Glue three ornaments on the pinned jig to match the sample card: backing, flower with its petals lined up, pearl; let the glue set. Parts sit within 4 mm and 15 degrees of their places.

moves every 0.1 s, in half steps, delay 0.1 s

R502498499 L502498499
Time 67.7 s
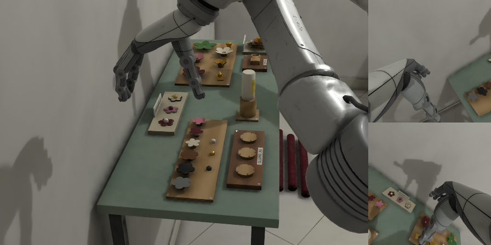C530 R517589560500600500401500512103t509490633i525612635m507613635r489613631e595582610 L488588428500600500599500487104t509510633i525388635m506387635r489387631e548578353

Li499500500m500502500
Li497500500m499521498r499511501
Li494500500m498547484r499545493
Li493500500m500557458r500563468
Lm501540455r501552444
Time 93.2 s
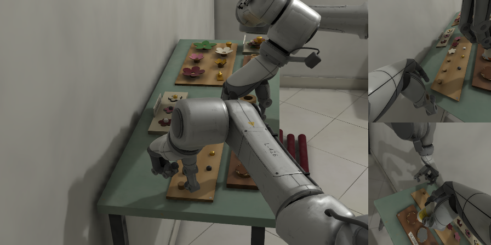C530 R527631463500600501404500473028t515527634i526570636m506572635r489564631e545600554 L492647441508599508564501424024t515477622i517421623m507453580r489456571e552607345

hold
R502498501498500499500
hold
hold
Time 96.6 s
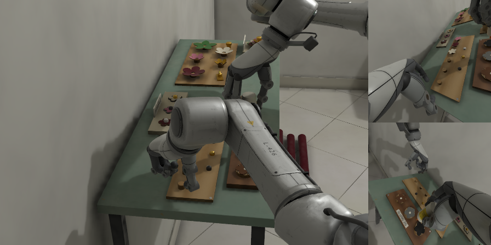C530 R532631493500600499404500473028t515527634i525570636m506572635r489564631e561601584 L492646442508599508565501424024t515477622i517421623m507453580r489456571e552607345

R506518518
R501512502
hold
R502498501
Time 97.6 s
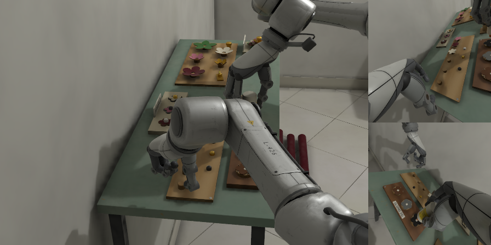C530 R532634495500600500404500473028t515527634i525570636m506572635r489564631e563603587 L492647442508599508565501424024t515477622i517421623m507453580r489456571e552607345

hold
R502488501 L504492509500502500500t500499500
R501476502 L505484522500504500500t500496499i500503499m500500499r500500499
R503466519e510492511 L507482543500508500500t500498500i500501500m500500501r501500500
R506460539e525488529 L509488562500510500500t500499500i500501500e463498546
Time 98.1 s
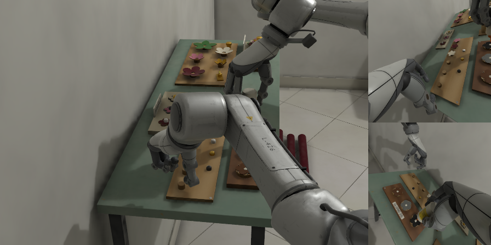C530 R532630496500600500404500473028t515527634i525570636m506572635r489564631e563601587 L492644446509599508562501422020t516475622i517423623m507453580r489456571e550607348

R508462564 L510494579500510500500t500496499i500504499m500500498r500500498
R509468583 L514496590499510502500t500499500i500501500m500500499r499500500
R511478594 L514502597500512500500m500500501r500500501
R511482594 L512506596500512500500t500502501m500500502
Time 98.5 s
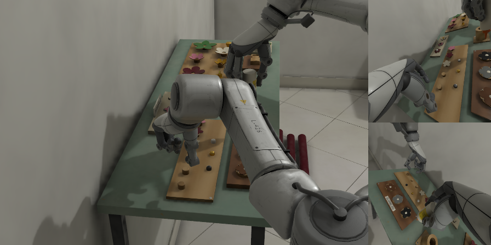C530 R534624512500600500404500473028t515527634i525570636m506572635r489564631e576598600 L494644464509599506556500417018t516473622i517424623m507453580r489456571e541608360

R511488584502500501500 L512510594500510500500m500500501
R510494573 L514512590499510502500t500501500
R507500553 L512514582501510502500
R504502538 L510516571502510501500
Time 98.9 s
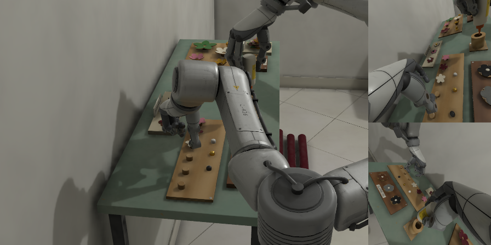C530 R535623527500600500404500473028t515527634i525570636m506572635r489564631e591597611 L496647483510599505550500413020t516475622i517424623m507453581r490456572e534611375

R504502518 L506518549502508501500
L505518530500508500500
L503512511
L503502503
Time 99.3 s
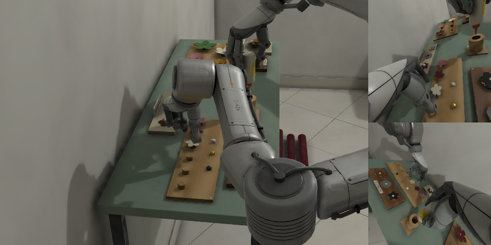C530 R535623530500600500404500473028t515527634i525570636m506572635r489564631e594597612 L497651491510599504545499411020t516475622i517424623m507453581r490456572e532613383

hold
Rt501508498
hold
hold
L501498496
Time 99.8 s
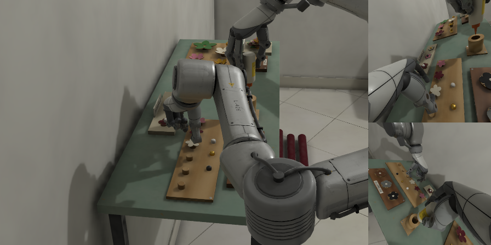C530 R535623530500600500404500473028t515526634i525569636m506572635r489564631e594597612 L497650491510599505545500411020t516475622i517424623m507453581r490456572e532613383

R501498496 L502498494
L502498494
hold
hold
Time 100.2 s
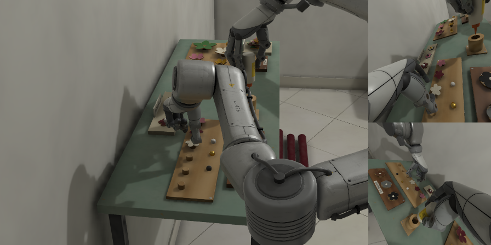C530 R535623529500600500404500473028t515526634i525569636m506572635r489564631e594597612 L497650490510599505545500411020t516475622i517424623m507453581r490456572e532613382

hold
L502512501501500502500
L504526501
L504530501
L502522499
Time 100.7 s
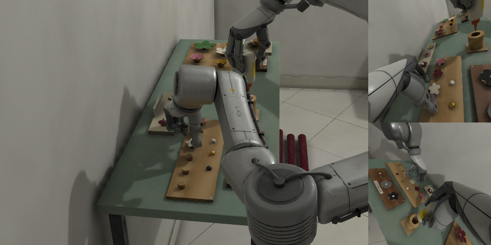C530 R535623529500600500404500473028t515526634i525569636m506572635r489564631e594597612 L497655491509599505545501411020t516475622i517424623m507453581r490456572e532616382

L501512498
hold
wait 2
Lt500496500i500503500
Rt500508499 Lt501495500i501504500
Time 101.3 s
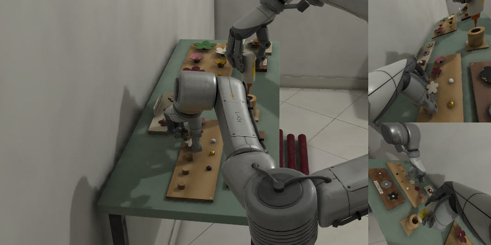C530 R535623529500600500404500473028t515526634i525569636m506572635r489564631e594597612 L497656490509599505545501411019t516474622i517425623m507453581r490456572e532617382

Lt501495500i501504500
Lt501495500i501504500
Rt500509498 Lt501495500i500504500
Lt501495500i500504500
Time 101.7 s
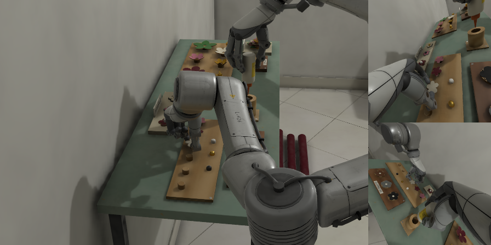C530 R535623529500600500404500473028t515526634i525569636m506572635r489564631e594597612 L497656490509599505545501411010t517468622i518430623m507453580r490456572e532617382

Rt500509498 Lt500499500i499500500
Rt500508498 Lt500497499i500503499m500500499r500500499
Rt500508498 Lt500496498i501505498m500500496r500500497
Rt500508499
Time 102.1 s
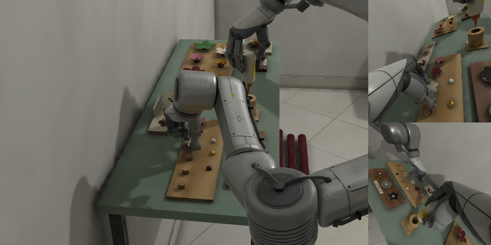C530 R535623529500600500404500473028t515526634i525569636m506572635r489564631e594597612 L497656490509599505545501411008t517466622i518431623m507453579r490456570e532617382

Rt500508499 L502496499t500496499m500500496r500500497
Rt500509499 L502490499t500496499m500500497r500500497
Rt500509498 L511478499499500502500t500496499m500500497r500500497
Rt500509498 L527466501t500496499m500500497r500500497e496476499
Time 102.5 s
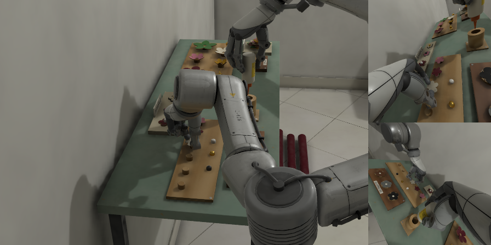C530 R535623529500600500404500473028t515526635i525569636m506572635r489564631e594597612 L497654490509599505545501411007t517466622i518431623m507453574r490456566e532616382

Rt500509498 L550464505499498504500
Rt500508498 L576472510497498503500t500496499m500500497r500499497
Rt500508498 L593482510497498503500
Rt500508498 L598490511
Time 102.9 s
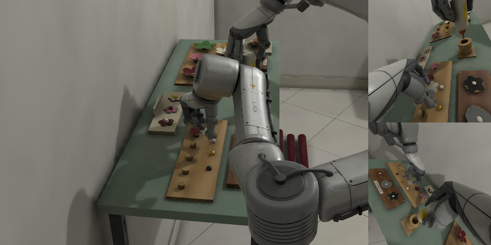C530 R535623529500600500404500473028t515526634i525569636m506572635r489564631e594597612 L511649492506600504546500411007t517465622i518431623m507453571r490455563e532613381

Rt500508498 L594498510499498502500t500496499m500499499r499499499
Rt500508499 L586506510498498501500
Rt500508499 L568514508498500501500
Rt500509499 L546518506498500501500
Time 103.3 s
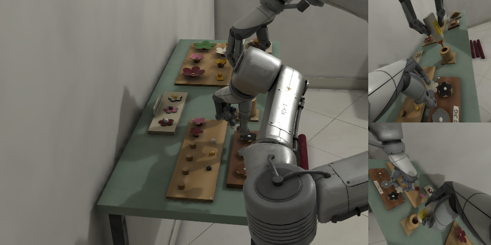C530 R535623529500600500404500473028t515526634i525569636m506571635r489564631e594597612 L528650495504600503547500412008t517465622i518431623m507452570r489454562e532616383

Rt500509498 L527516501
Rt500509498
Rt500509498 L502500499500500500500
Rt500508498
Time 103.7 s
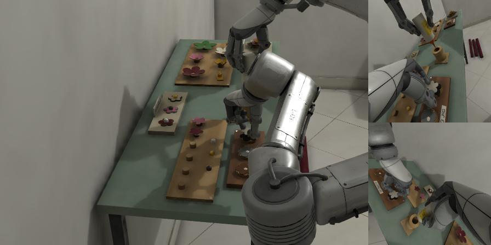C530 R535623529500600500404500473028t515526634i525569636m506572635r489564631e594597612 L531652495504600502548500412008t517465622i518431623m507452570r489454562e532618384

Rt500508498
Rt500508498 L501502498t499496499
Rt500508499 L501508498499504502500
Rt500508499 L502512499t499496499
Rt500509498 L502512499t499496499
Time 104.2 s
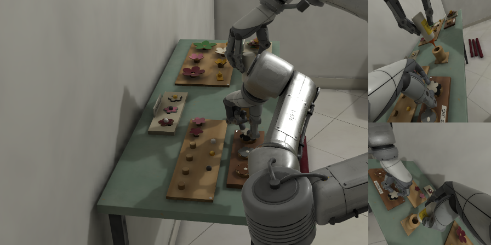C530 R535623529500600500404500473028t515526634i525569636m506571635r489564631e594597612 L531654495503600502546500411008t517465622i518431623m507452570r489454562e532619384

Rt500509498 Lt499496499i500504499
Rt500509498 Lt499496499
Rt500508498 Lt500496499
Rt500508498 Lt499496499i501505498
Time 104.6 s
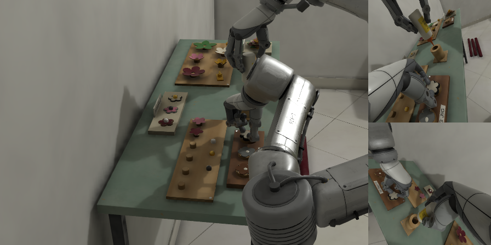C530 R535623529500600500404500473028t515526634i525569636m506572635r489564631e594597612 L531655495503600501546500411008t517465622i518431623m507452570r489454562e532620384

Rt500508498 L501500498t499496499
Rt500508499 Lt499496499
Rt500508499 Lt499495499
Rt500509499 Lt499495499
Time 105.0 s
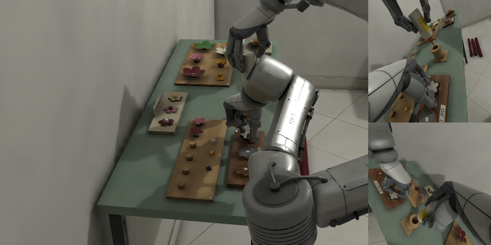C530 R535623529500600500404500473028t515526634i525569636m506571635r489564631e594597612 L531655495503600501546500411008t517466622i518432623m507452570r489454562e532620384

Rt500509498 L502500499t499495499
Rt500509498 Lt499495499
Rt500508498 Lt499495498
Rt500508498 Lt499496498
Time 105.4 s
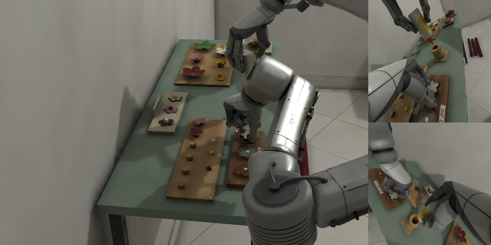C530 R535623529500600500404500473028t515526634i525569636m506572635r489564631e594597612 L531655495503600501546500411007t517465622i518432623m507452570r489454562e532620384

Rt500508498 Lt499497499i500503499
Rt500508499 Lt500499500i500501500
Rt500508499 Lt500500501i500499500
Rt500509499i500494498 Lt500501500
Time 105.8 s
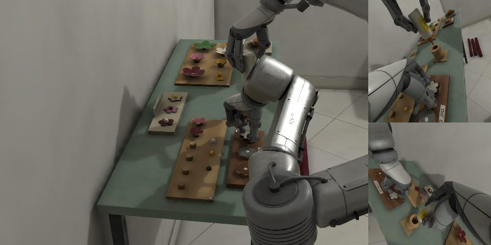C530 R535623529500600500404500473028t515526634i525569636m506571635r489564631e594597612 L531655495503600501546500411008t517466622i518432623m507452570r489454562e532620384

Rt500509498 Li500498500
Rt500509498 Lt500502500
Rt500508498 Lt499504500i499496500
Rt500508498 Lt499510500i499491500m500501503r500501503
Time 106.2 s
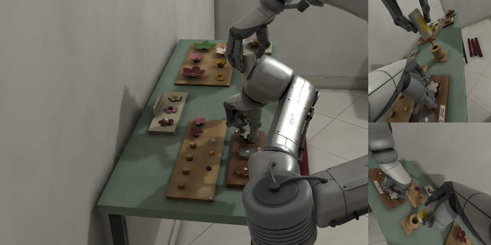C530 R535623529500600500404500473028t515526634i526569636m506572635r489564631e594597612 L531655495503600501546500411009t517467622i518430623m507452570r489454562e532620384

Rt500508498 Lt498511500i498490501m500501506r500501505
Rt500508499 Lm500501507r500502507
Rt500508499 L501498498t499504500i500500501m500500506
Rt500509499 L501488498502500501500t500499500i500503500m500500504r501501504
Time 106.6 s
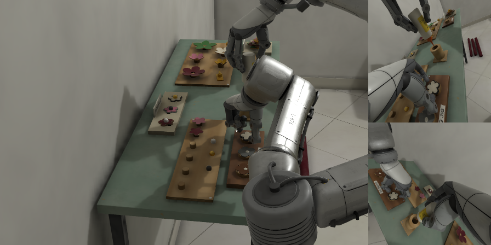C530 R535623529500600500404500473028t515526634i526569636m506572635r489564631e594597612 L531655495503600501546500411024t515478622i517421624m507453577r489457569e532620384

Rt500509498 L498478499502498501500t500497500
Rt500509498 L487470509502492499500m500500502
Rt500508498 L470466521503488497500i500501500
Rt500508498 L447470538503484497500
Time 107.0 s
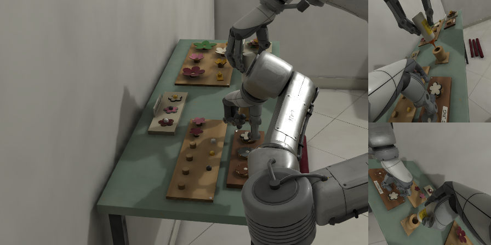C530 R535623529500600500404500473028t515526634i526569636m506572635r489564631e594597612 L528650497504600503550501413020t515475622i517424624m507453580r490457571e531617386

Rt500508498 L432480548503484497500
Rt500508498 L423490556503484497500
Rt500508499 L421496556503484497500
Rt500508499 L429502550502484499500
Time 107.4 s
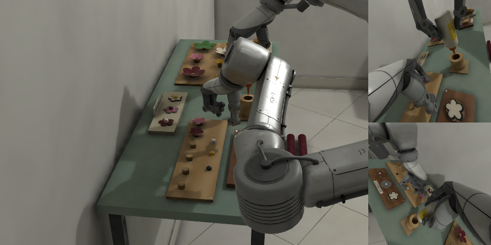C530 R535623529500600500404500473028t515526634i526569636m506572635r489564631e594597612 L512648508507600505560500420020t516475622i517424624m507453580r490457571e529615398

Rt500509499 L439506542502484499500e496500548
Rt500509498 L455512531504484499500e499506537
Rt500509498 L470512521504486501500
Rt500508498 L488510507
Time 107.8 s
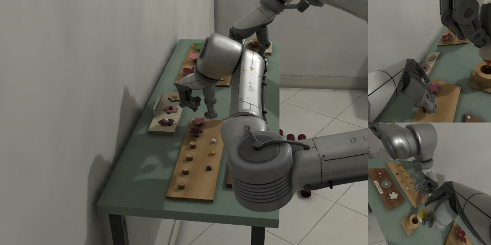C530 R535623529500600500404500473027t515526634i526569636m506572635r489564631e594597612 L503650515509599507567499426020t516475622i517424624m507453580r490457571e528615406

Rt500508498
Rt500508498 L501500498
Rt500508499
Rt500508499 L502500499
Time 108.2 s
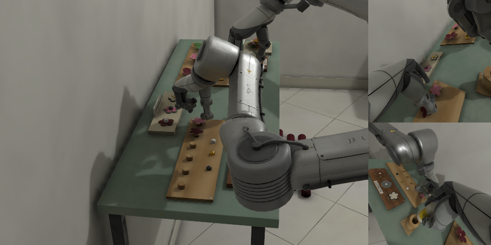C530 R535623529500600500404500473028t515526634i526569636m506572635r489564631e594597612 L501651516508599508569500427020t516475622i517424624m507453580r490457571e528616406

Rt500509499 L502512499501500498500
L502524501
L502528501
L502522499
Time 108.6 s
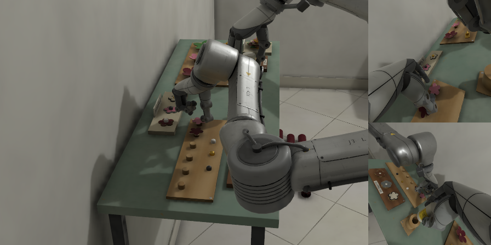C530 R535623529500600500404500473028t515526635i526569636m506572635r489564631e594597612 L501654516509599508569500427020t516475622i517424624m507453580r490457571e529619406

L502512499
hold
hold
hold
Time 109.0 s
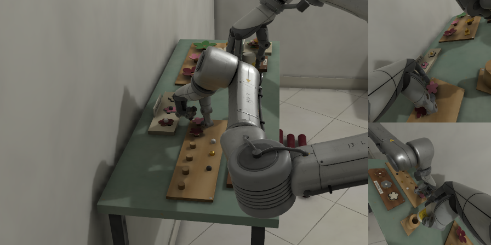C530 R535623529500600500404500473028t515526635i526569636m506572635r489564631e594597612 L502657516508599508569500427020t516475622i517424624m507453580r490457571e529620406

hold
hold
L501496496
L501494496
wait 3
Lt501497500i501504500
L502498499t501495500i501505500
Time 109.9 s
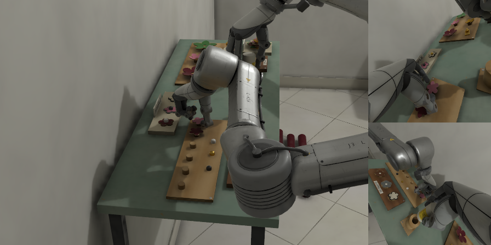C530 R535623529500600500404500473028t515526635i526569636m506572635r489564631e594597612 L501656516508599508569500427019t516474622i517425624m507453580r490457571e529620406

Li501505500
Lt501495500i501505500
Lt501495500i500505500
Lt501495500i500505500
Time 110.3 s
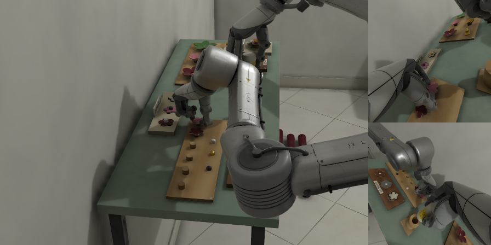C530 R535623529500600500404500473028t515526635i526569636m506572635r489564631e594597612 L502656516508599508569500427010t517469622i519431624m507453580r490457571e529620406

Lt500501500i500503500
Lt500498499i500503498m500500499
Lt500495498i501505497m500500497r500500497
Lm500500496
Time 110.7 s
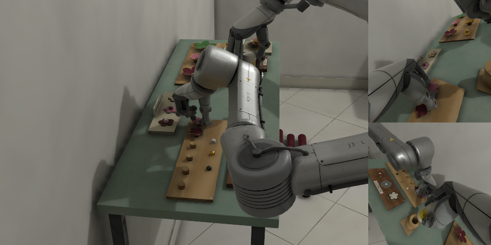C530 R535623529500600500404500473028t515526635i526569636m506572635r489564631e594597612 L502656516508599508569500427008t517468622i518433623m507453579r490457570e529620406

L502496499t500495499r500500497
L502488499t500495499m500500497r500500497
L507478489499504502500t500495499m500500497r500500497
L517468475499508504500t500495499m500500497r500500497
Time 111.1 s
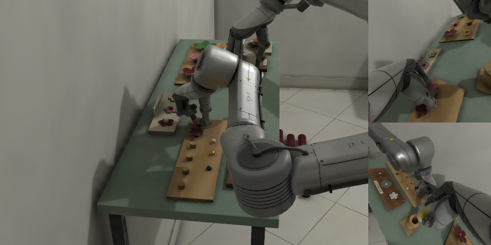C530 R535623529500600500404500473028t515526635i526569636m506572635r489564631e594597612 L502655516508599508568500427008t517467622i518433623m507453575r490457566e529618406

L532466457499510504500t500495499m500500497r500499497
L546472436498512501500
L554482421498512501500t500495499m500499497
L559488416498514501500t500495499r499499499
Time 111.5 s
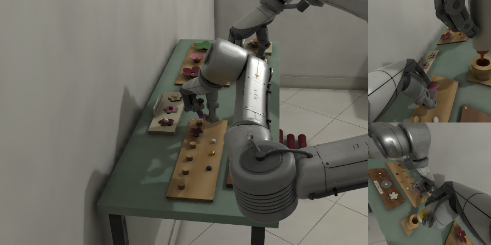C530 R535623529500600500404500473028t515526635i526569636m506572635r489564631e594597612 L509649506506600506563501422008t517467622i518433623m507453572r490456563e529616394

L560494414498514501500e518492416
L560500414498512501500e522492415
L556504420498512501500
L552510429496512501500
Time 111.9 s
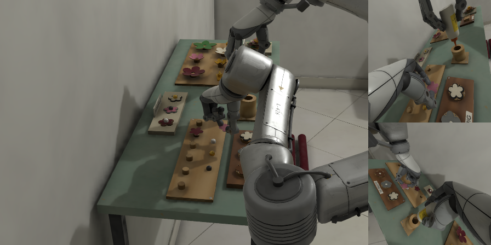C530 R535623529500600500404500473028t515526635i526569636m506572635r489564631e594597612 L521648489504600505556502417008t517467622i518433623m507452570r489455562e534615376

L542514443496512501500
L529518460498512499500
L516514477498508499500
hold
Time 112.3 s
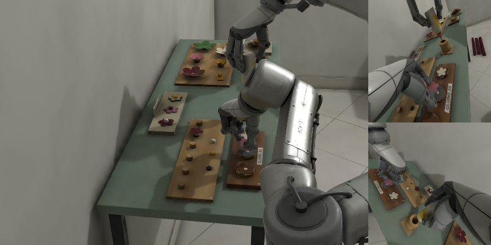C530 R535623529500600500404500473028t515526635i526569636m506572635r489564631e594597612 L528651479503600503549501413008t517467622i518433623m507452570r489455562e538616367

L503500497
hold
hold
L500506500
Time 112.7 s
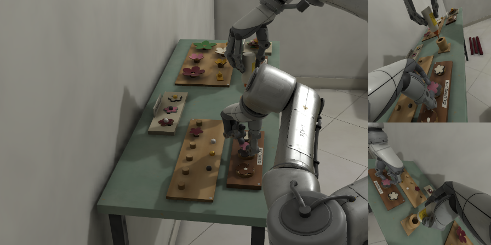C530 R535623529500600500404500473028t515526635i526569636m506572635r489564631e594597612 L528652478503600502548500412008t517467622i518433623m507452570r489455562e538616367

L500514500
L502516501
L502510501
L502504499
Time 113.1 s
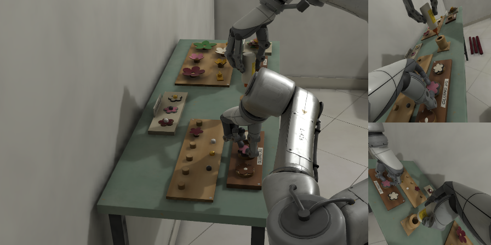C530 R535623529500600500404500473028t515526635i526569636m506572635r489564631e594597612 L528655479503600502548500412008t517467622i518433623m507452570r489455562e539618367

hold
hold
hold
Lt500497499i500502500
Rt502509498i498494499 Lt500499500i500501500
